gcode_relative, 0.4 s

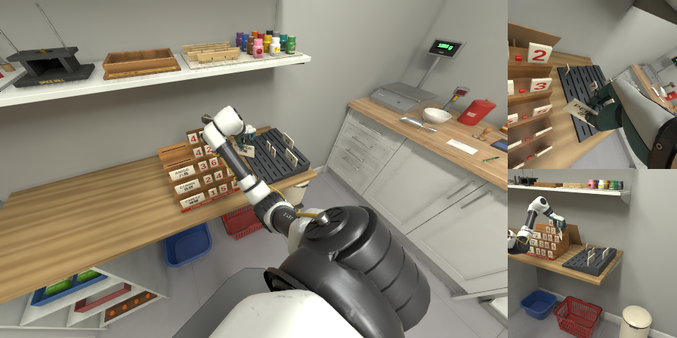R 499 -439 228, 3 -7 -100, 42 -91 8, 2, tips 14 38 124, 23 55 126, 6 55 125, -10 42 56, -22 41 51. Base. Head -45 46. Camera 50 -62 686, 49 -49 -72, -70 -71 0

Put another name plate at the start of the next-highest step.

G91 G1 X44.3 Y81.2 Z4.9 A0.1 B0.5 C15.9 S0.0
